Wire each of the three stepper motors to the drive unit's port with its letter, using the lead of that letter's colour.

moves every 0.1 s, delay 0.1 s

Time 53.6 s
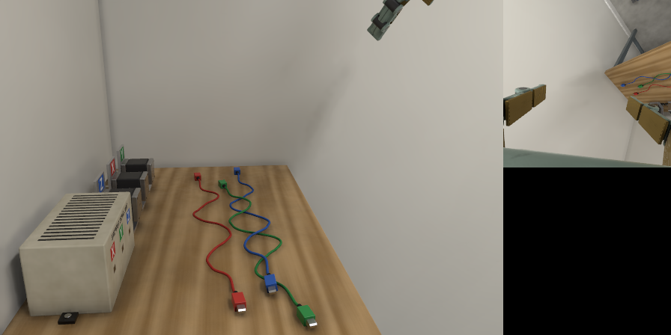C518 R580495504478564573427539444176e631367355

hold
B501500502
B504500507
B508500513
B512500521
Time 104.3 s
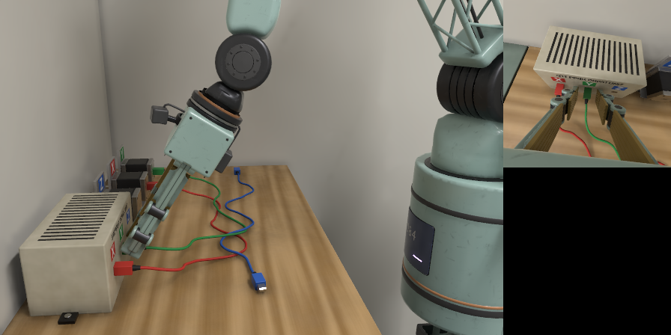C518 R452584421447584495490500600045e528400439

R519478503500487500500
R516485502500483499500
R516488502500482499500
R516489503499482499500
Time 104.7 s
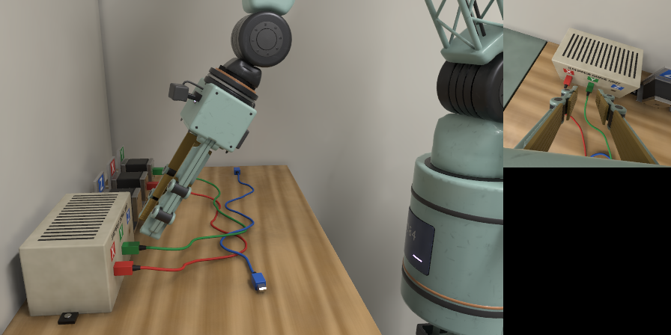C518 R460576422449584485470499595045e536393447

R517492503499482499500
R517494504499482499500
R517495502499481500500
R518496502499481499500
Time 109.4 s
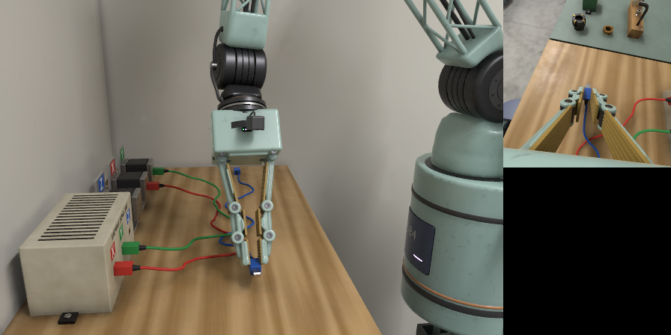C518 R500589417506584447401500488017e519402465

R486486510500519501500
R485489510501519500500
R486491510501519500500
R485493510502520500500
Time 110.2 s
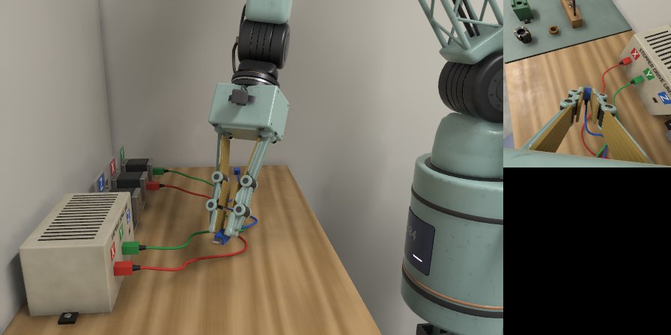C518 R488580425478586453410501543017e531392468

R484498510501520500500
R485498509501520500500
R484498509501520501500
R483499510501519501500
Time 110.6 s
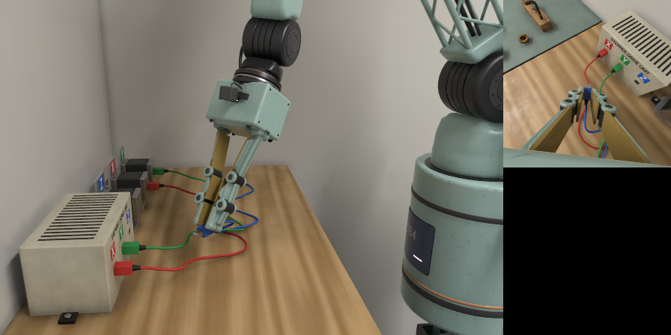C518 R481579429467586461426501567017e534391466

R482500510501519501500
R482502509501520501500
R482502509501520501500
R481503508501520502500
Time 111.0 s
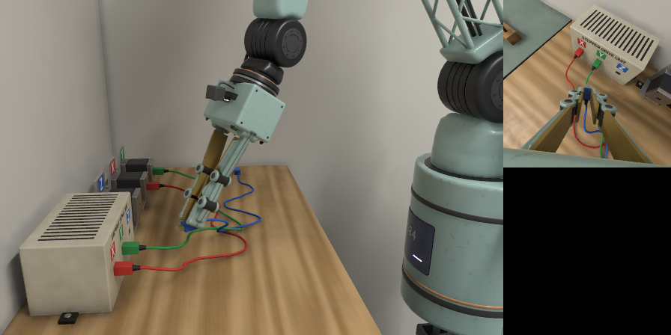C518 R474579434457586472448501585017e534391462

R481504508501520502500
R480506508501520502500
R479508507501519502500
R478511505501515503500
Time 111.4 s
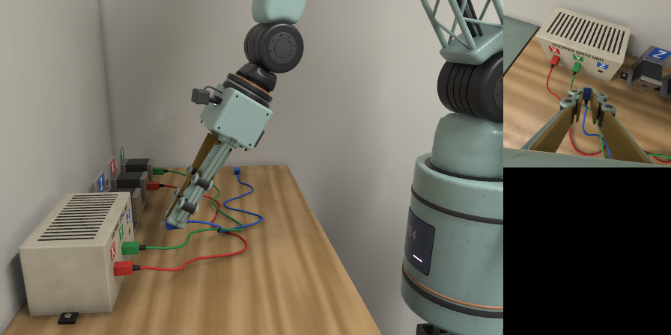C518 R466581438450585486474501597017e532393456

R480512503501511503500
R487508501501506502500
hold
R500500500500500501500
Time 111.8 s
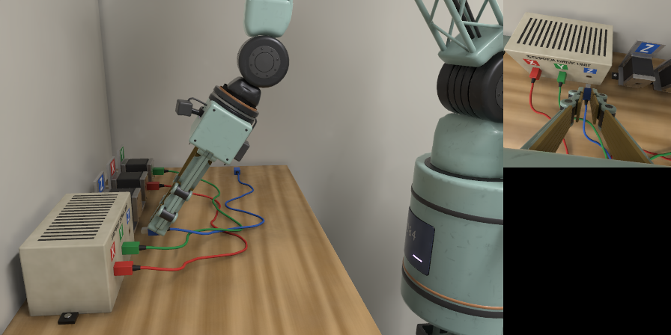C518 R458585439446584495491500600017e526398451

hold
R500501500
hold
hold
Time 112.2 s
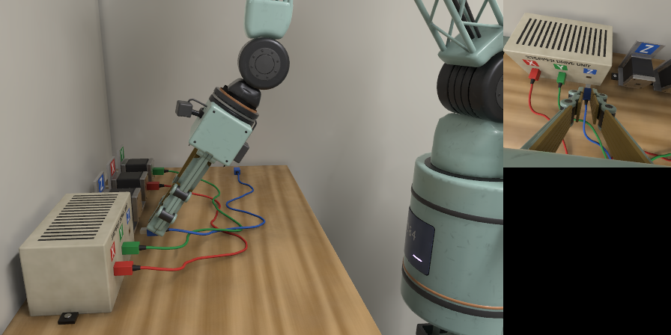C518 R458585439445584495491500600017e526399450

R495500499
R491499498
R489500498
R490499498500500501500
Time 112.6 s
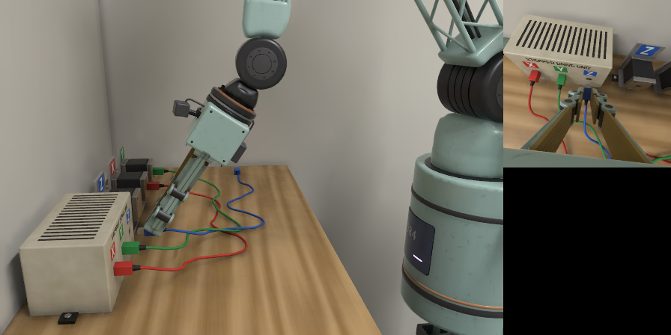C518 R456585439445584495491500600017e526399450

R490499499
R491500499
R491500499
R489500499
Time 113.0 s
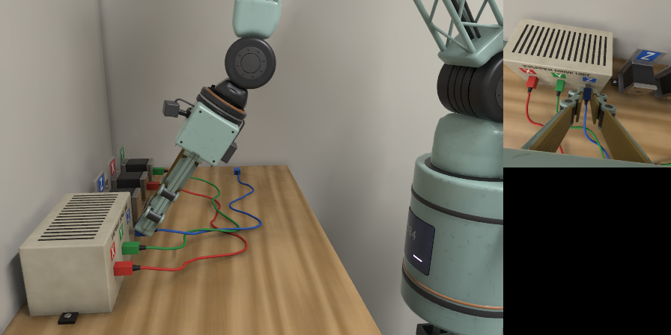C518 R452585438446584496492500600017e525400451

R488500499
R488500499
R487501498
hold
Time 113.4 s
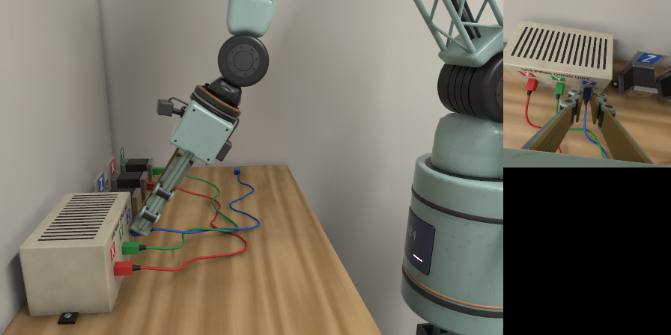C518 R451585438447585495491500600017e525399451

hold
hold
R495500499
R498500499
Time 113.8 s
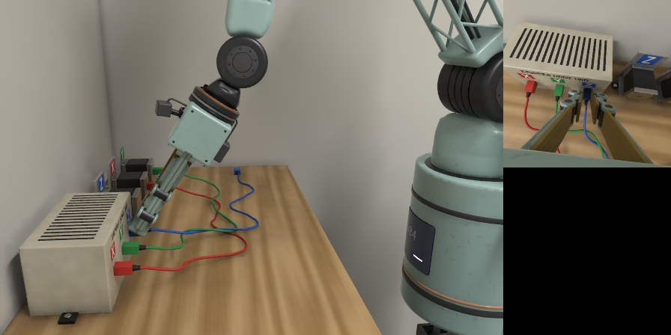C518 R450585438446584495491500600017e524400451

R500500500
R502500500
hold
hold
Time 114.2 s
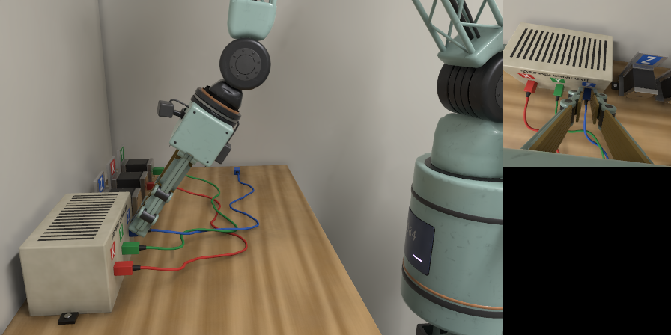C518 R450585438444583495491500600017e524400451

R500500500500500500500
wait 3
R500500500500500500518
hold
hold
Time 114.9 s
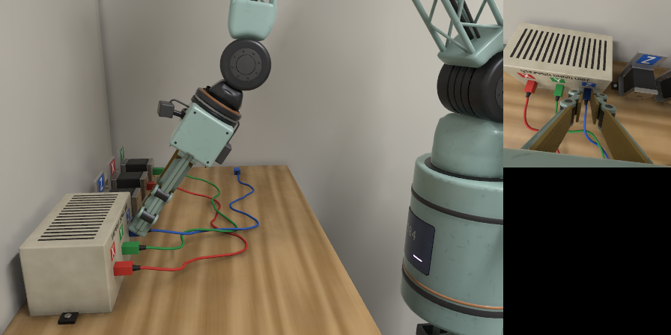C518 R450585438444583495491500600018e524400451

hold
hold
hold
R504495503500500500510
R513483509500500499500
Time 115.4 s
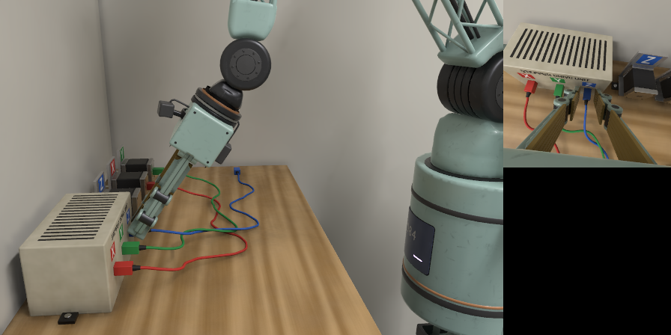C518 R450585438444583495491500600035e524400451

R521473520500503499500
R524472534500510500500
R523479543500516500500
R522486547501519499500
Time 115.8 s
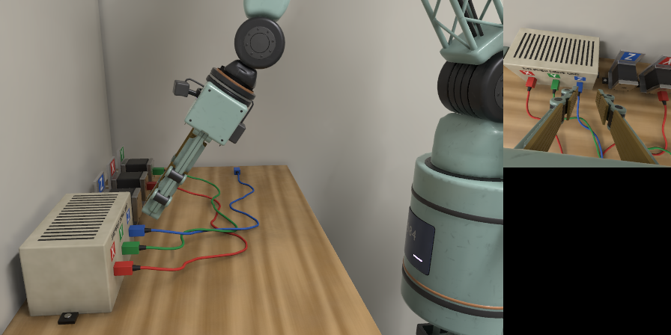C518 R457576446444583498497501600045e534392456

R520490549501520499500
R518494548501521500500
R516496546502521500500
R515498544502521499500
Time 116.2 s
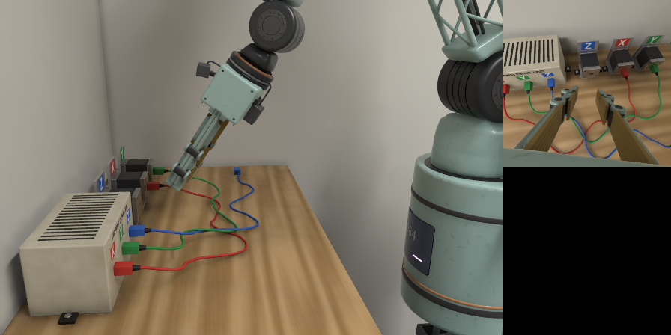C518 R466571466446583512524502597045e542386463

R514499544502522499500
R514500544502522499500
R513502543502521499500
R513503542502521499500
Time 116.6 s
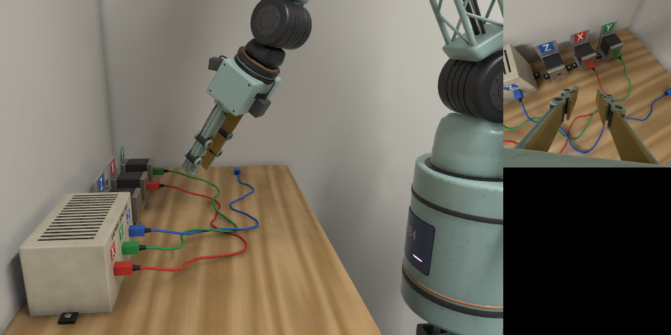C518 R472570484452584527551502586045e544385467

R513503542503521500500
R512504542503521500500
R512505543502521499500
R511505544502521499500
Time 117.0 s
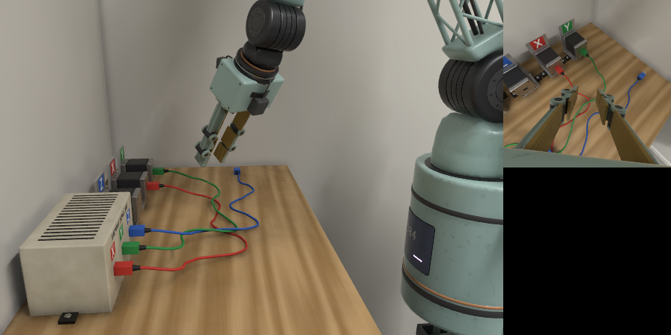C518 R478571502462584540574501568045e541386472

R512506544502521499500
R512508544502521500500
R512510546502521500500
R512511548502520499500
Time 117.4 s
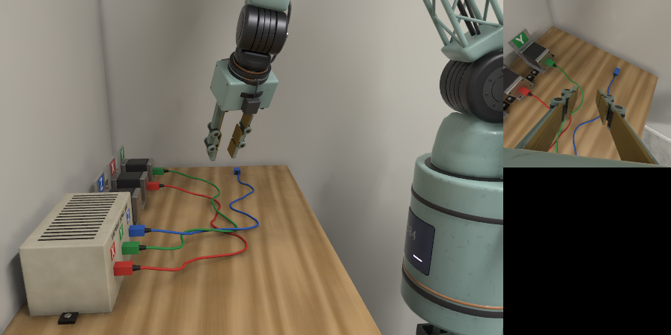C518 R483573520476584549590501543045e536389479

R511514549501520499500
R511518551501520500500
R509521548502517500500
R506522537502510500500
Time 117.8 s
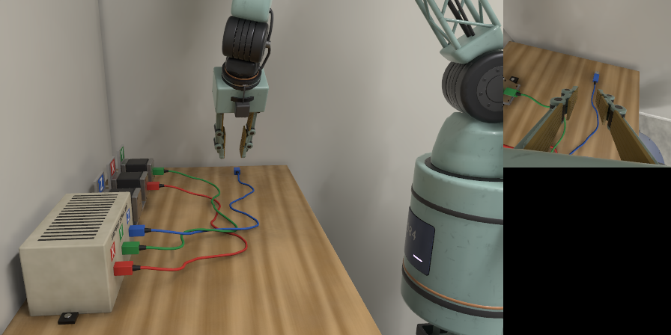C518 R488579541491584553599501515045e528394492

R503518524502505500500
R502510511
hold
R500500500
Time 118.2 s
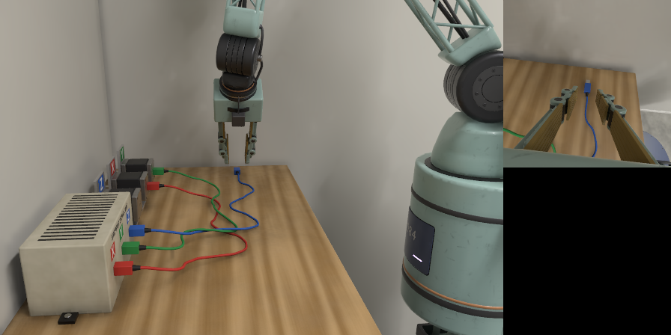C518 R490586552497584555600500505045e521401500

hold
hold
R500509505500498500485
R500518511500496500500
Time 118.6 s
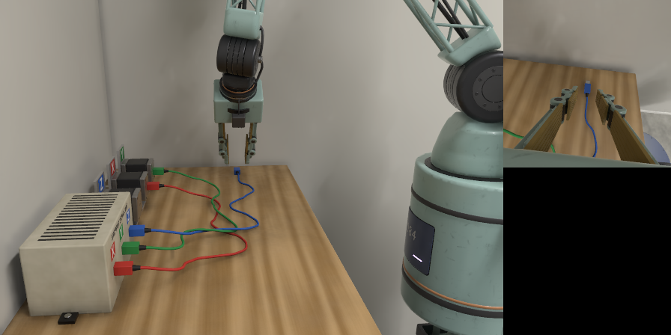C518 R490586552497583556600500506045e520401500

R500522515
R500518513500498500500
R499513510
R499510506
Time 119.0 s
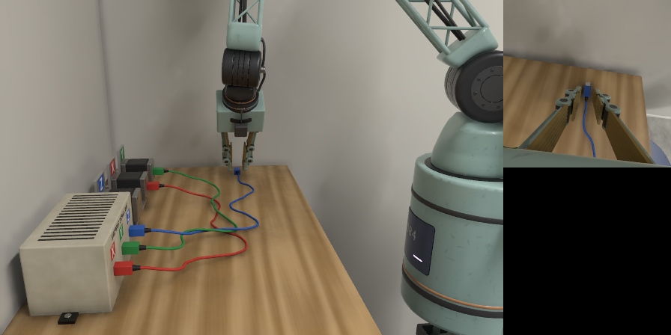C518 R490594558495583555600500509030e514407506

R500505503
hold
hold
R500499500500500500470
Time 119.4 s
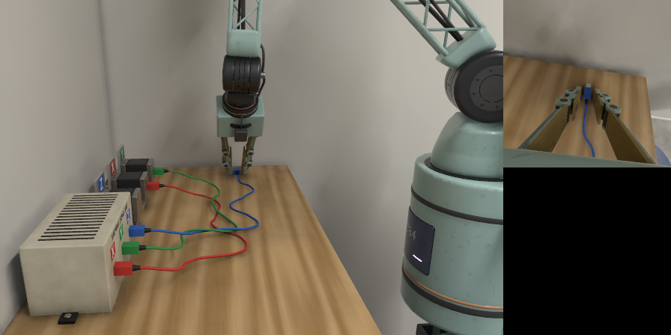C518 R490596559495583555599500510030e512409508

R500500500
hold
hold
hold
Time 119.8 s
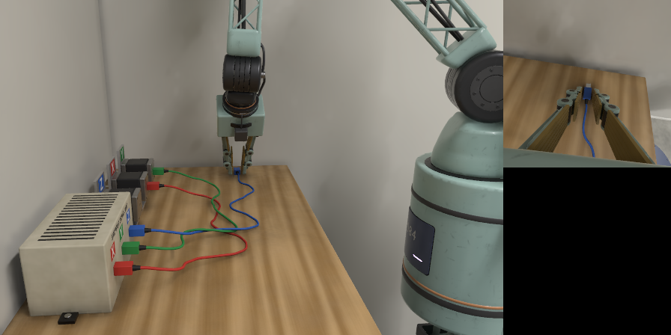C518 R490596559495583555599500510020e512409508

hold
hold
hold
R498486493500498500500
R496473484499494500500
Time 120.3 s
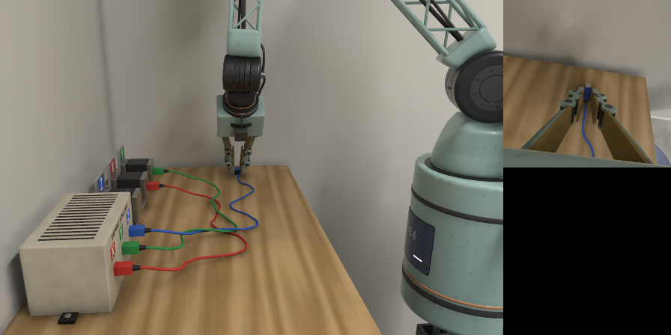C518 R490596559495583555599500510017e512409508

R494470473499489500500
R490477467499485500500
R489484463499482499500
R490487463498482499500
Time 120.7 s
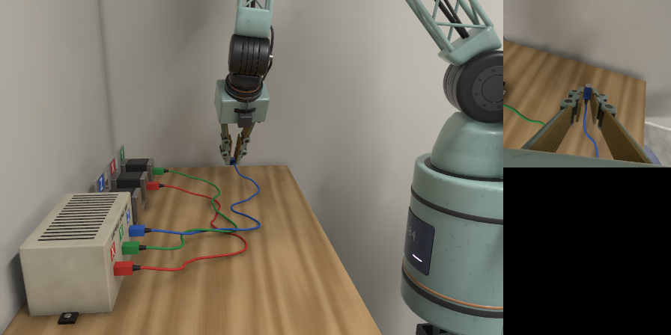C518 R486585547485583553596500528017e522399500

R489491465497481499500
R489492466496481499500
R490494466496481499500
R490495467496482499500
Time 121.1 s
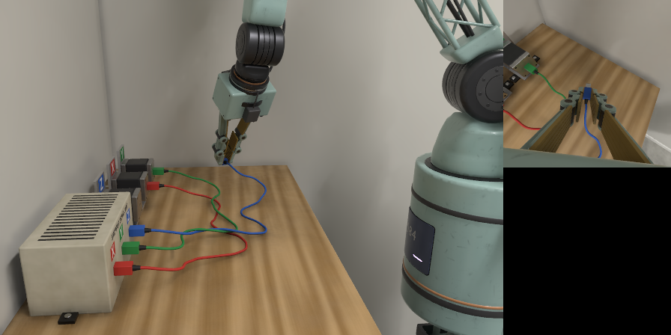C518 R482580532473585545585499553017e529394492

R490496468497482499500
R490497468497481499500
R489497468497481499500
R490498468497481499500
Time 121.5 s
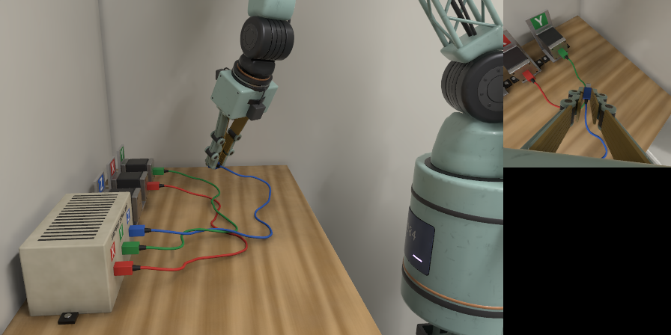C518 R478579519464587535568499573017e533391487

R489499468498481499500
R489499468498481500500
R488499468498481500500
R488500467498481501500
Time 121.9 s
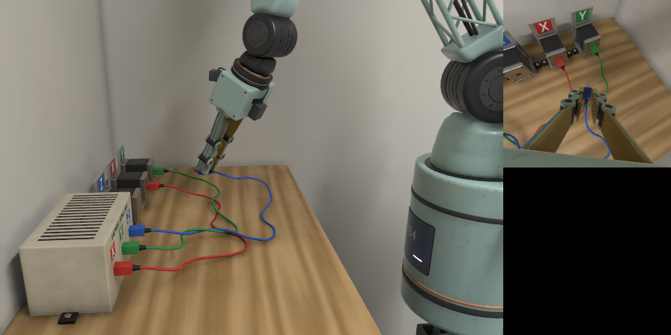C518 R473578505458587524546498589017e535389484

R487501466498481501500
R486502466499481501500
R485503465499481502500
R483505464498481503500
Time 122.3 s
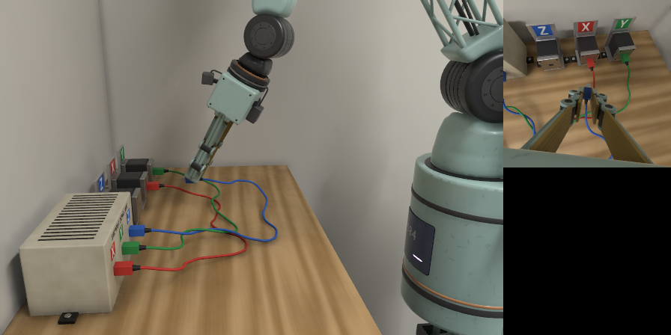C518 R468579491452587512521498598017e534390481

R481507463498481504500
R479510463498481504500
R479513470498486504500
R482514481498493503500
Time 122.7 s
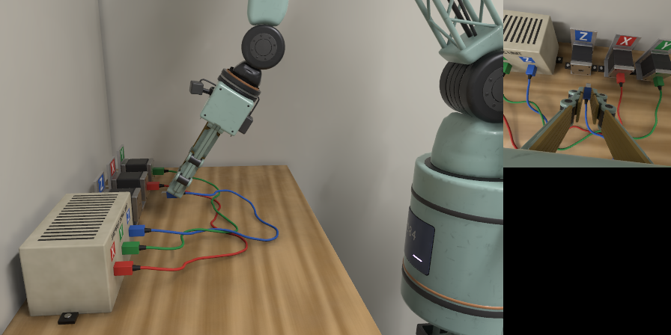C518 R460582475447585499495498600017e528394478

R488510491498497502500
hold
hold
hold
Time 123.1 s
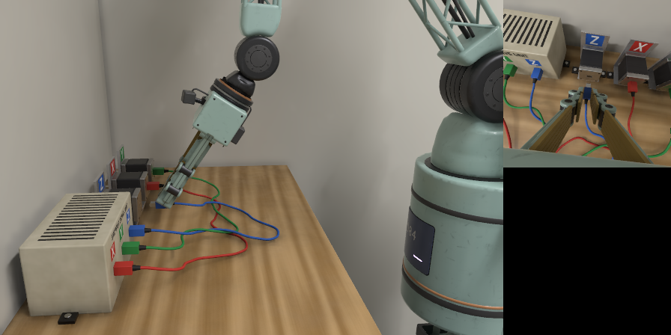C518 R456585472445584495491500600017e522398477

hold
hold
R495500499
R490500498
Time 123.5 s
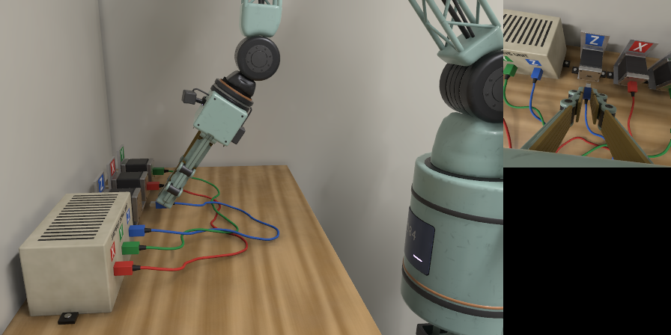C518 R456585472445584495491500600017e522398477

R489500498
R489499499
R491499499
R491500499500500501500
